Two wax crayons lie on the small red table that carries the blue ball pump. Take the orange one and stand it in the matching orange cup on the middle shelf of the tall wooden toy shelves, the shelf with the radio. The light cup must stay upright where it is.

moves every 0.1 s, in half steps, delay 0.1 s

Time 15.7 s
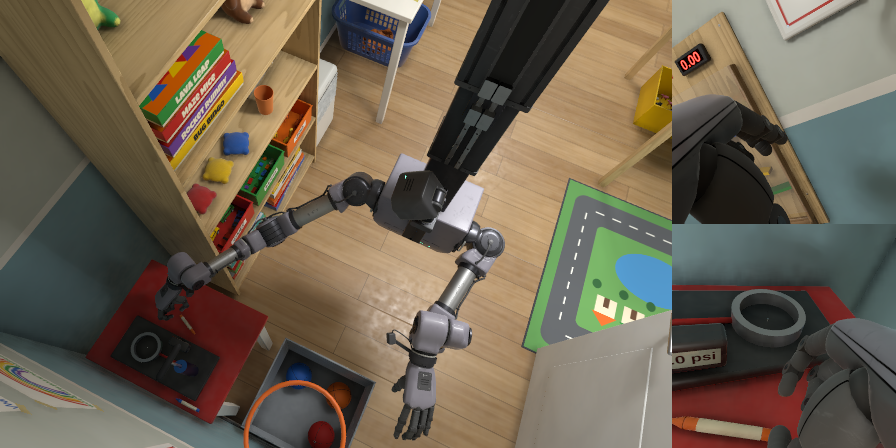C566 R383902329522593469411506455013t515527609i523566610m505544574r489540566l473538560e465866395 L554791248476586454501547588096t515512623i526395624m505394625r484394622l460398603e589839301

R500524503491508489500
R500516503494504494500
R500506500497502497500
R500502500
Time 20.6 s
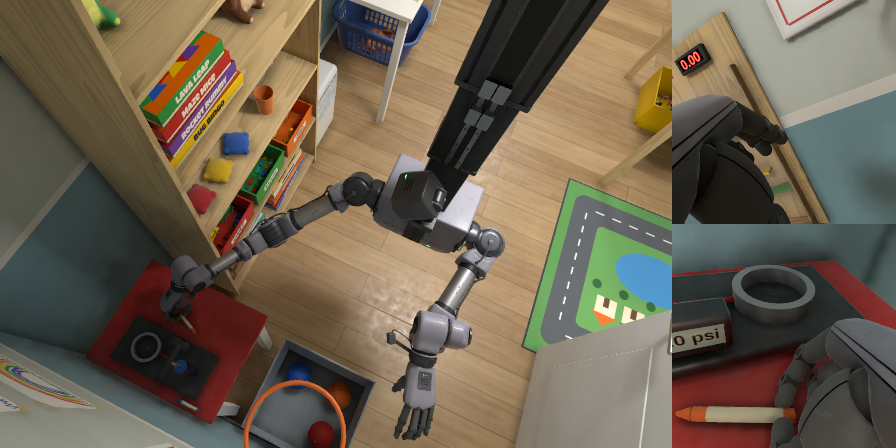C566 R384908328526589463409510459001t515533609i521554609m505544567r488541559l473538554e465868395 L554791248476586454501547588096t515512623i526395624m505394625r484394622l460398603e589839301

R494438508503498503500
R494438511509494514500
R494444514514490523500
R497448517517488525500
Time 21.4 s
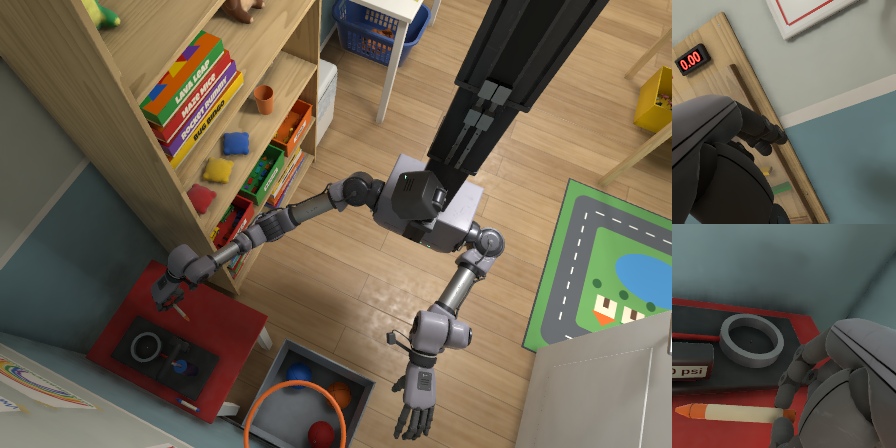C566 R382883335503598483415493448001t515533609i521554610m505544568r488541560l473539555e463867400 L554791248476586454501547588096t515512623i526395624m505394625r484394622l460398603e589839301

R509444520520490528500
R510442521520492528500
R511442523520492528500
R514440523521494527500
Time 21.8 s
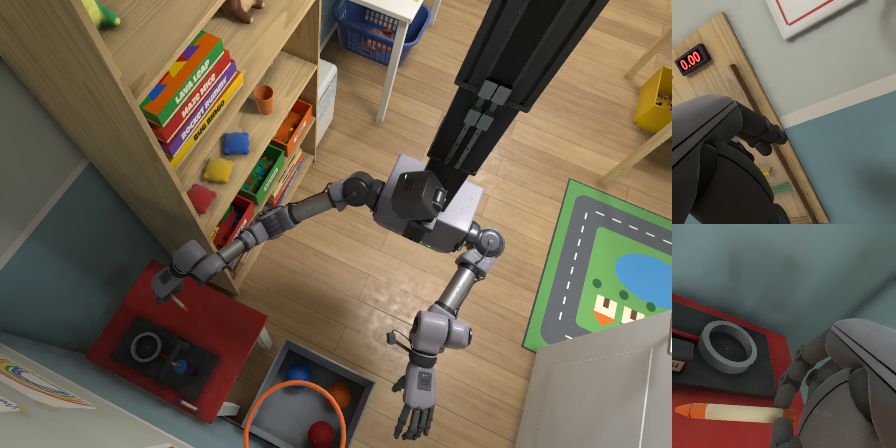C566 R383871340482598497421484441001t515533609i521554610m505544568r488541560l473539555e463868403 L554791248476586454501547588096t515512623i526395624m505394625r484394622l460398603e589839301

R518436524521494530500t501504498
R523438525521494530500t501506498i500496498m500500499r500500499l500500499
R527438527521496530500m500500498
R531436528521498530500r500501498l500501498
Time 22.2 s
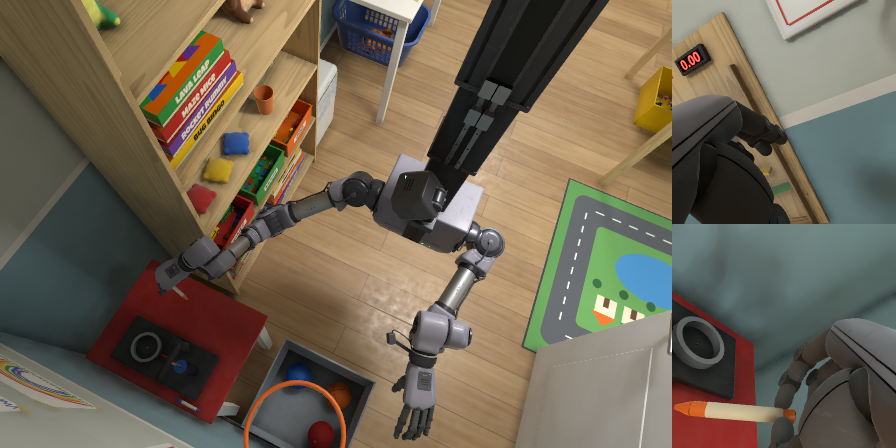C566 R386857346460591511429476434000t515534609i521554610m505544568r488541560l473539554e463869406 L554791248476586454501547588096t515512623i526395624m505394625r484394622l460398603e589839301

R534436531520500528500m500500498
R540434534520500528500r500501498
R545434537520500531500
R551438539520502531500
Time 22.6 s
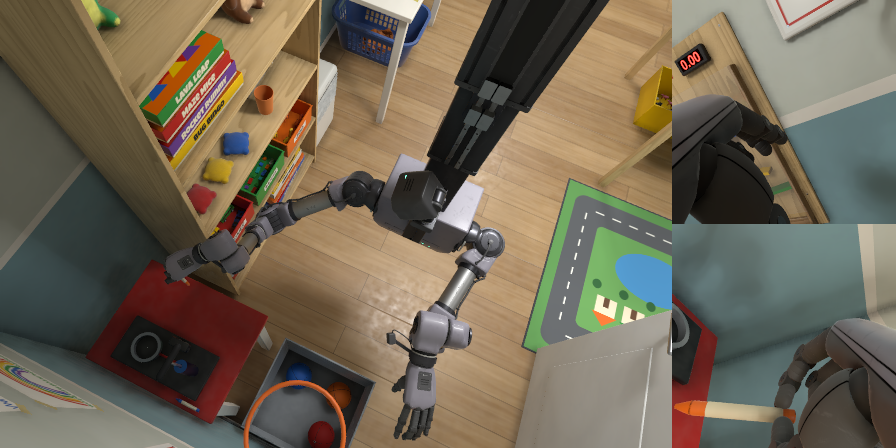C566 R392844352443579521434472430000t515534609i521554610m505544565r488542558l472539553e464869408 L554791248476586454501547588096t515512623i526395624m505394625r484394622l460398603e589839301

R558440544521504530500
R564442547521506530500
R567448547518506527500
R562458545516506524500
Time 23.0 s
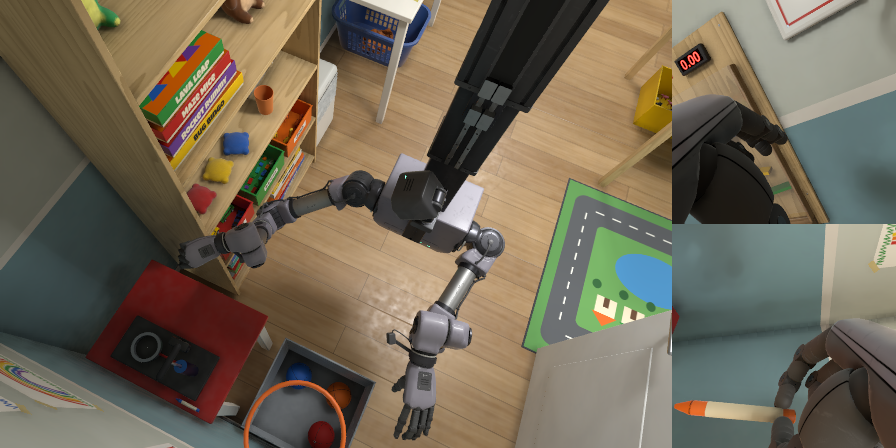C566 R406829363426558534440467427000t515534609i521554610m505544565r488542557l472539553e464871412 L554791248476586454501547588096t515512623i526395624m505394625r484394622l460398603e589839301

R551468539514506520500
R537480528510504513500
R526486520507504507500
R514492511504502504500t502504498
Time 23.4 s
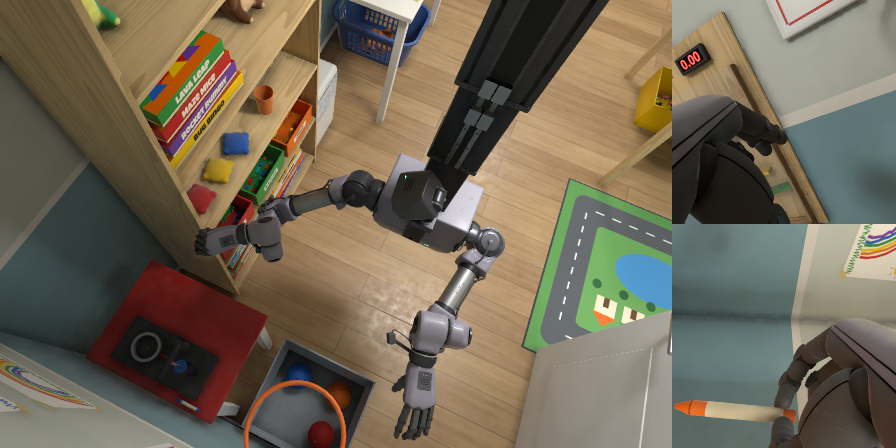C566 R416822371420544541443465426000t515534609i521554610m505544565r488542557l472539553e465872415 L554791248476586454501547588096t515512623i526395624m505394625r484394622l460398603e589839301

Ri500497498m500500501r500499501
Rt501504498r500499502l500500501
Rm500500502
Rr500500502l500499502 B499500499
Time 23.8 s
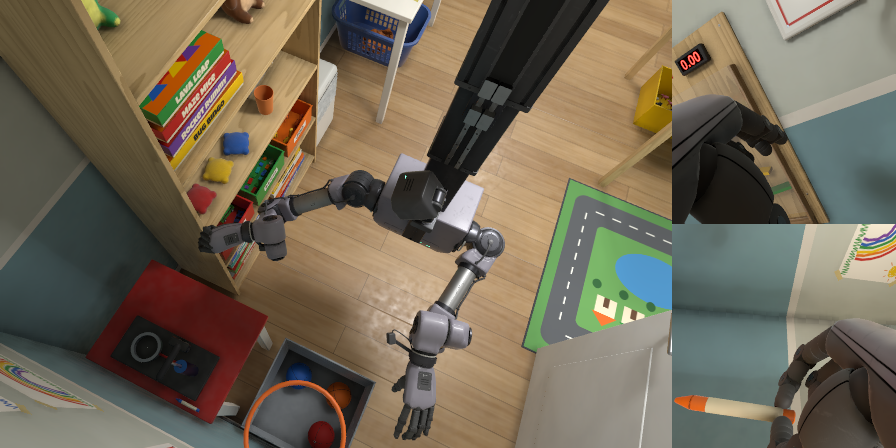C566 R417821372420543542443466426000t516534609i521554610m505544566r488541558l472539553e465872415 L554791248476586454501547588096t515512623i526395624m505394625r484394622l460398603e589839301

B492502491
B481504479
B468507465
B458510454
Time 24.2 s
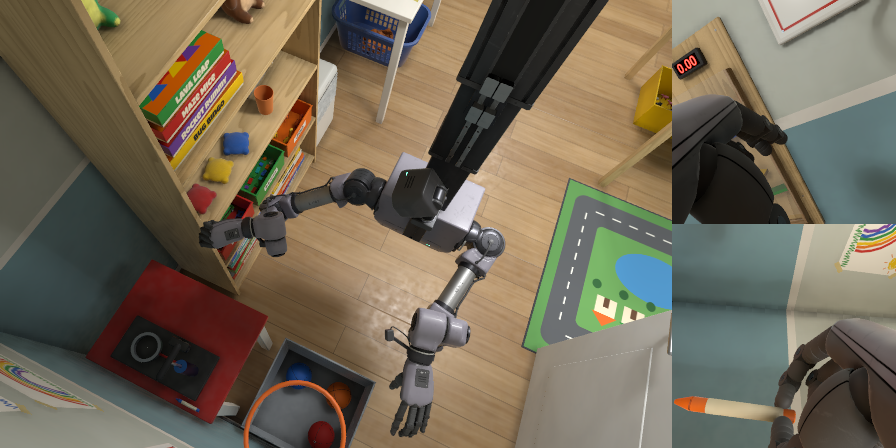C566 R419821382422543545439466428000t516534609i521554610m505544567r488541560l473539555e470872428 L550791253474586455505547588096t515512623i526395624m505394625r484394622l460398603e587839307

R501502504 B448512443
B443514437
B438516431
B437517429
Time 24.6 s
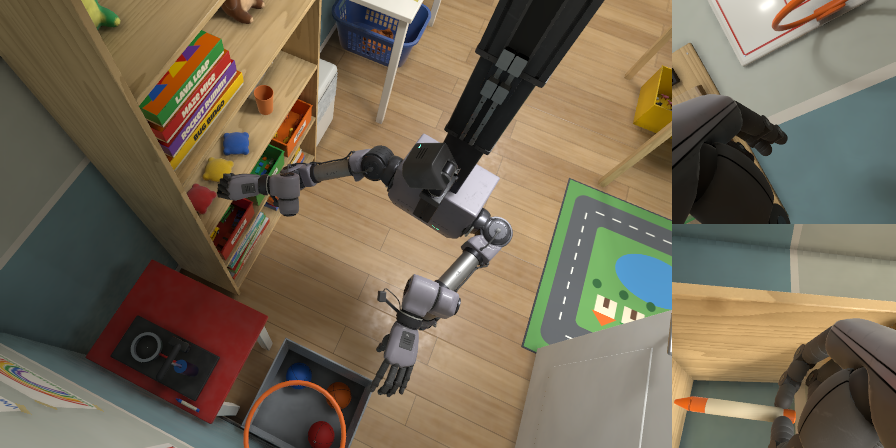C566 R433821431431543558428465440000t516534609i521554610m505544567r488541560l473539555e493872470 L540791281467586461520547586096t515512623i526395624m505394625r484394622l460398603e586839328

B439516431
B441515433
B446514439
B454511449
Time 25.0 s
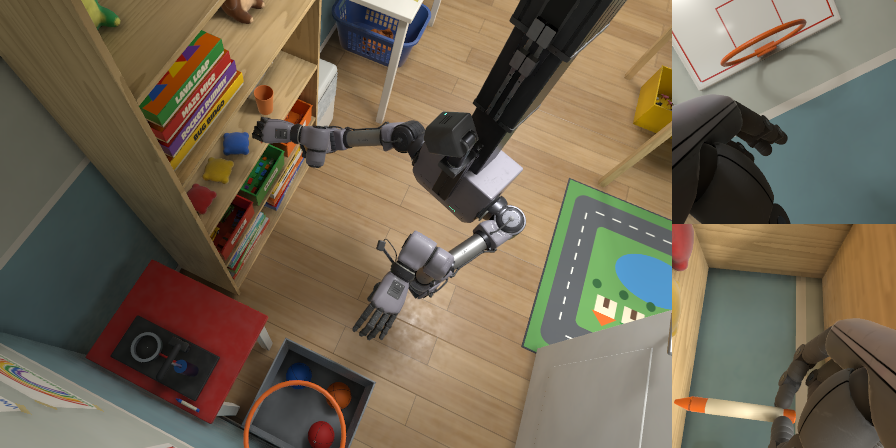C566 R457821478443543570418466454000t516534609i521554610m505544567r488541560l473539555e518872500 L535791311460586467535547581096t515512623i526395624m505394625r484394622l460398603e588839346

B463509459
B474506470
B485503482
hold
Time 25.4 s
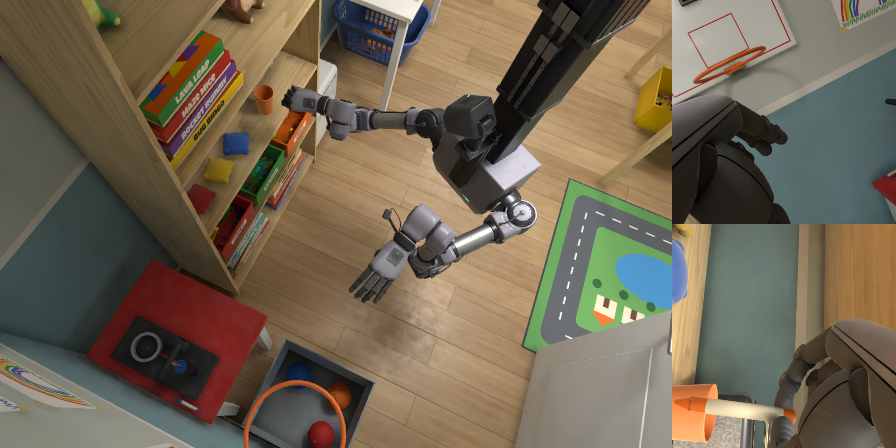C566 R481821510453543577413466466000t516534609i521554610m505544567r488541560l473539555e545872524 L535791334456586473546547575096t515512623i526395624m505394625r484394622l460398603e592839361

hold
hold
hold
hold
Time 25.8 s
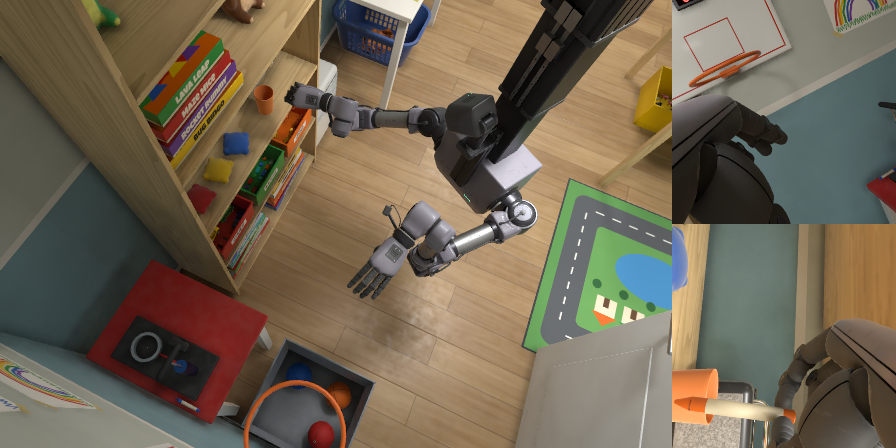C566 R481821510453543577413465466000t516534609i521554610m505544567r488541560l473539555e544872523 L534791334456586473546547575096t515512623i526395624m505394625r484394622l460398603e592839361

hold
hold
R486494511507502499500
R469488523514506497500
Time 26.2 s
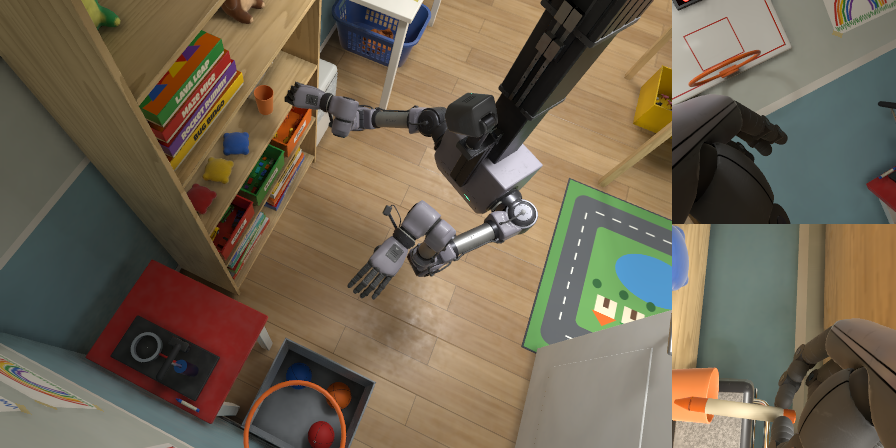C566 R481821510453543577412466466000t516534609i521554610m505544567r488541560l473539555e544872523 L535791334456586473546547575096t515512623i526395624m505394625r484394622l460398603e592839361

R446482534516506496500
R428480538516506496500
R421482540514504497500
R419488536511502497500
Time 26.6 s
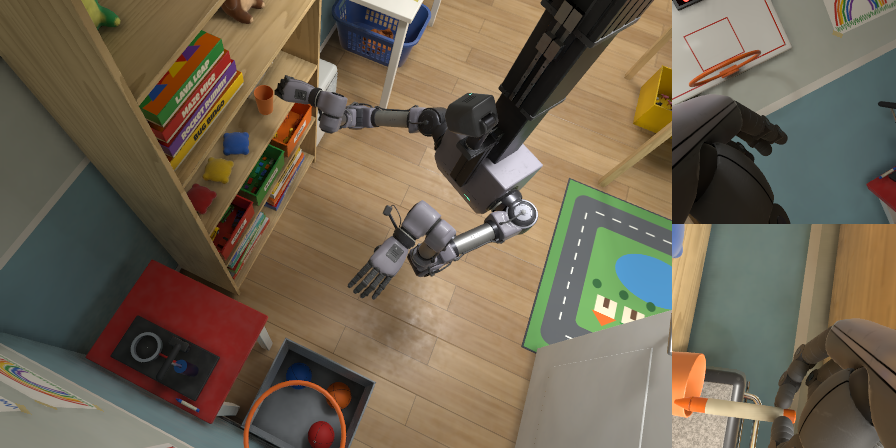C566 R470818517458536583410472467000t516534609i521554610m505544567r488541560l473539555e542869522 L535791334456586473546547575096t515512623i526395624m505394625r484394622l460398603e592839361

R429490531508500497500t501505498l500500499
R438492526507500499500i499496498m500500499r500500499
R451496521504498499500t501506497r500500498l500501498
R466498514503498500500m500500498
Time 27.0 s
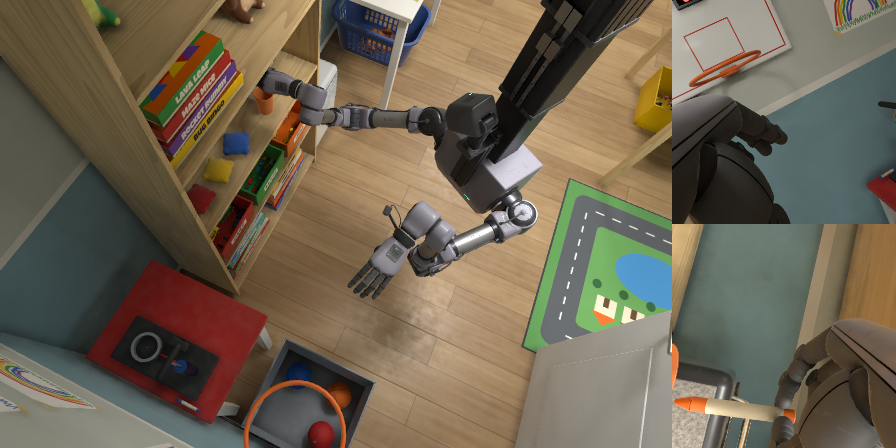C566 R454815525460531586409477466000t516534609i521554610m505544567r488541560l473539554e537865517 L535791334456586473546547575096t515512623i526395624m505394625r484394622l460398603e592839361

R483498509t501505497
Rt501503499i500497499
Rm500500501r500500501l500500501
Rm500500502
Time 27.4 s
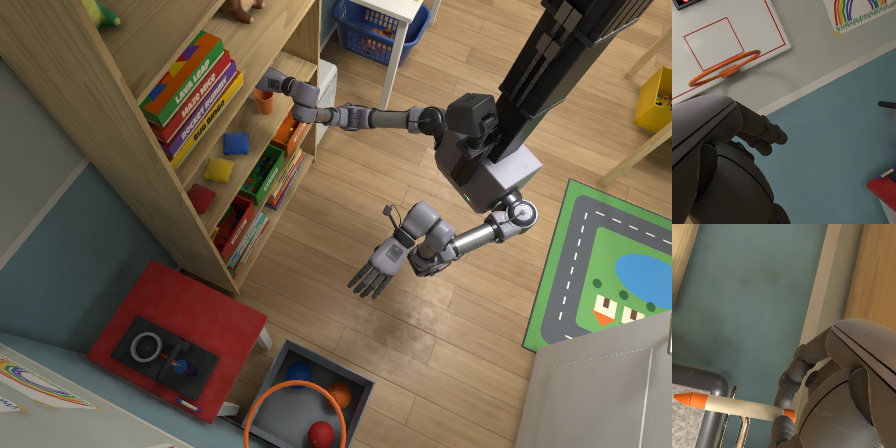C566 R450815526460530586409477465000t516534608i521554610m505544565r488541558l472539553e537865517 L535791334456586473546547575096t515512623i526395624m505394625r484394622l460398603e592839361

R500502500t501504498r500500502l500499502
R500514503497500497500
R499526504493500493500
R499540507489500489500
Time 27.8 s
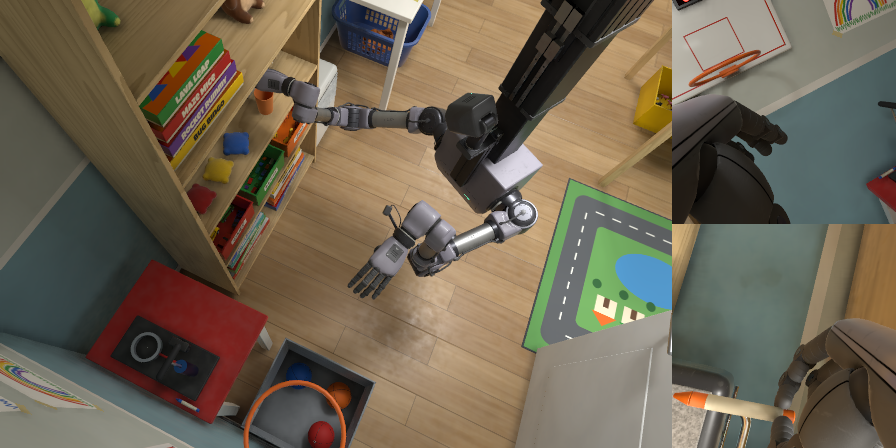C566 R450816527460531586409478465000t516534609i521554610m505544567r488541560l473539555e537865518 L535791334456586473546547575096t515512623i526395624m505394625r484394622l460398603e592839361

R497550508489500486500
R496556510489500486500
R496554510487500487500
R496546510489502489500
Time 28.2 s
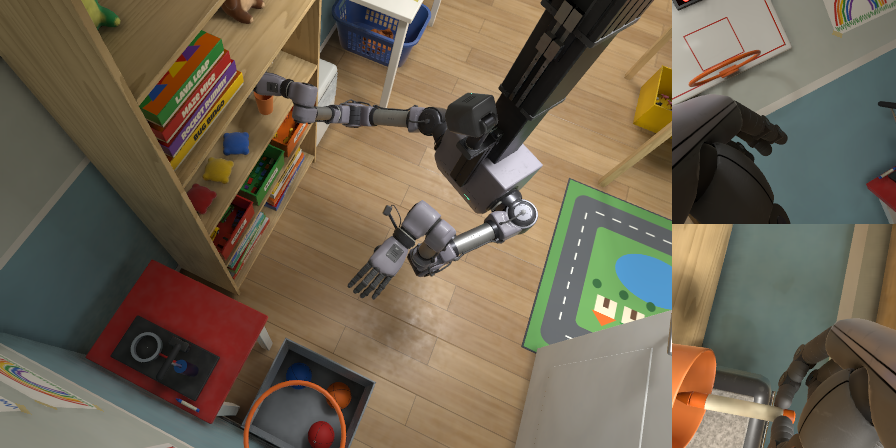C566 R450827528463541583407484467000t516534609i521554610m505544567r488541560l473538555e540865522 L535791334456586473546547575096t515512623i526395624m505394625r484394622l460398603e592839361

R496538507490502490500
R496532504491500492500
R499522504494500494500
R500512503496500496500
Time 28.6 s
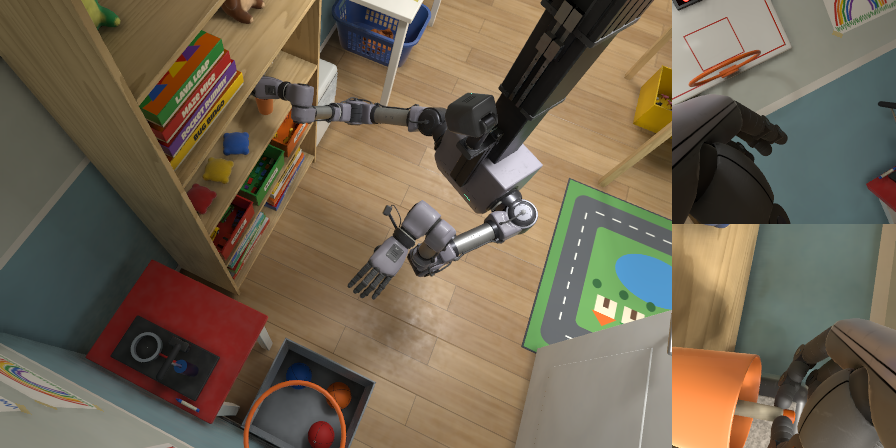C566 R449836530467550580406488469000t516534609i521554610m505544567r488541560l473538555e541865526 L535791334456586473546547575096t515512623i526395624m505394625r484394622l460398603e592839361

R500508500
hold
hold
hold
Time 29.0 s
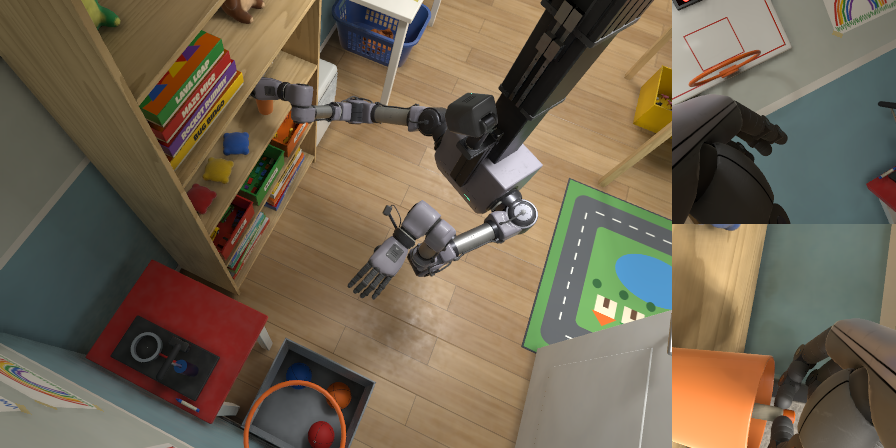C566 R449838530468552579405489469000t516534609i521554610m505544567r488541560l473538555e542865526 L535791334456586473546547575096t515512623i526395624m505394625r484394622l460398603e592839361

Rt501502499i500498499
Rt500501500i500499500
Rt500499500i500501500
Rt500499500
Rt500498500i500502500
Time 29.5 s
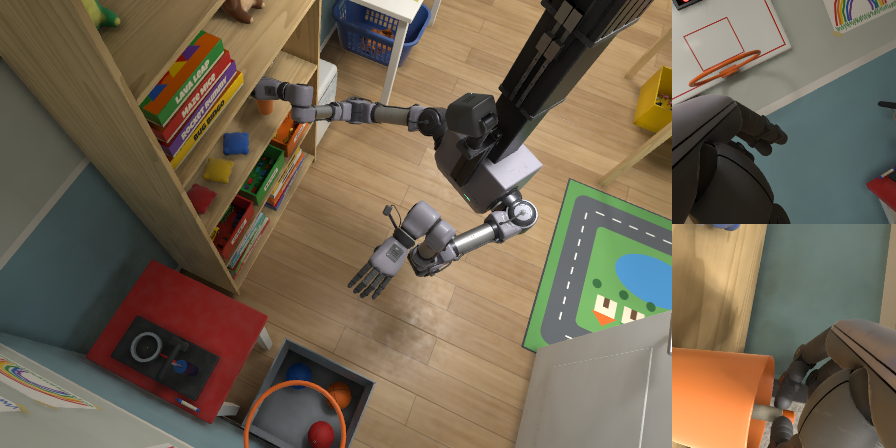C566 R449838530468552579406489469001t516533609i521554611m505544567r488541560l473538555e542865527 L535791334456586473546547575096t515512623i526395624m505394625r484394622l460398603e592839361

Rt500497500i501505500m500500502r500500501l500500501
Rt500495500i501508500m500500504r500499503l500499503
Rt500494500i501508499m500500505r500499504l500499503
Rt500497500m500500504r500499504l500499503
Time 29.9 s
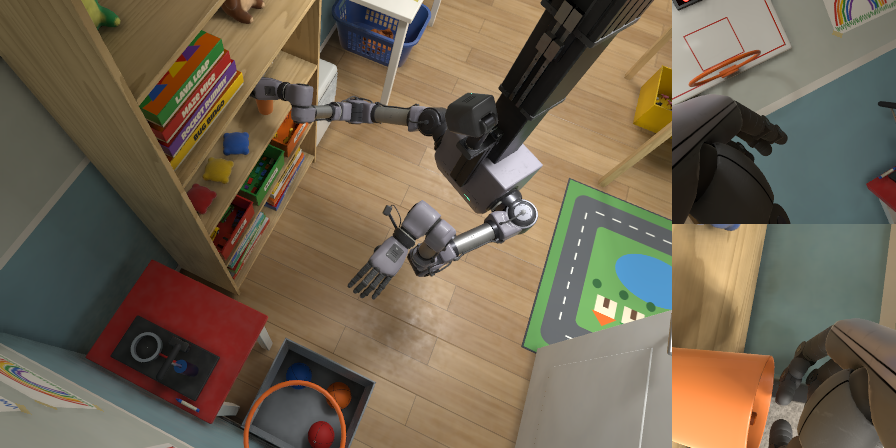C566 R449838530468552579406489469007t516530609i522560610m505544569r489541562l473538556e542865526 L535791334456586473546547575096t515512623i526395624m505394625r484394622l460398603e592839361

Rm500500503l500500502
Rt500501500
Rr500500501
R501496501
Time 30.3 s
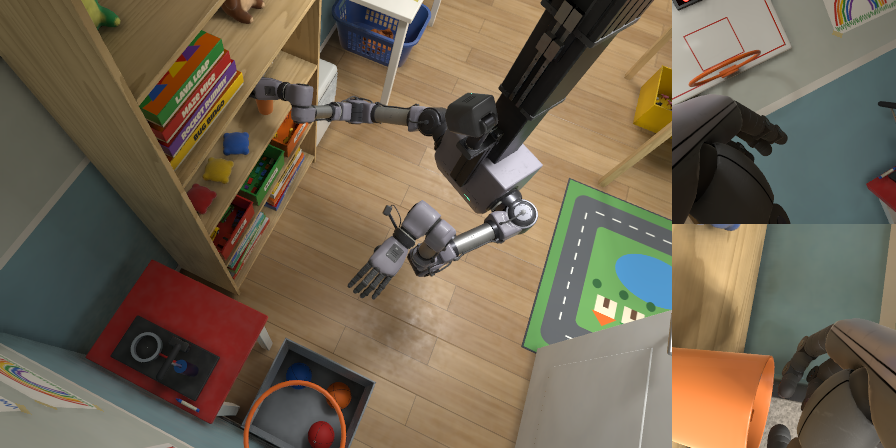C566 R449838530468552579406489469012t516528609i522565609m505544574r489540565l473538559e542865526 L535791334456586473546547575096t515512623i526395624m505394625r484394622l460398603e592839361

R504488499
R513478493
R524474487
R542476480
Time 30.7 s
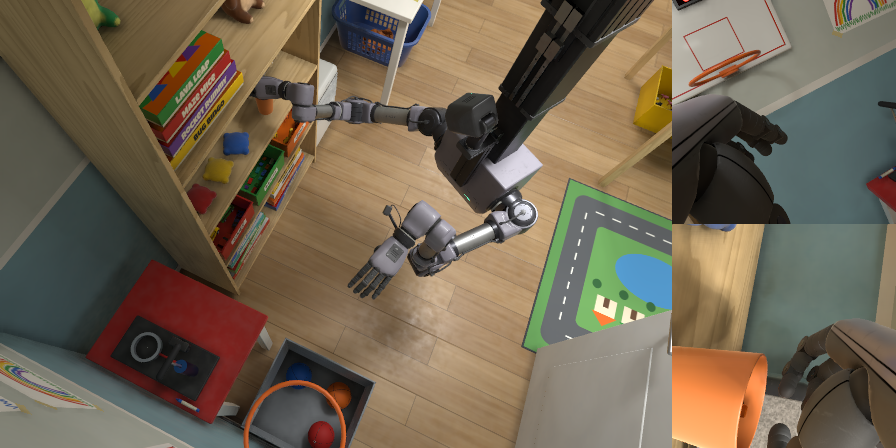C566 R450835529468552579406489469011t516528609i522565609m505544574r489540566l473538559e541865526 L535791334456586473546547575096t515512623i526395624m505394625r484394622l460398603e592839361

R562482472
R575488464
R578492464
R573492466
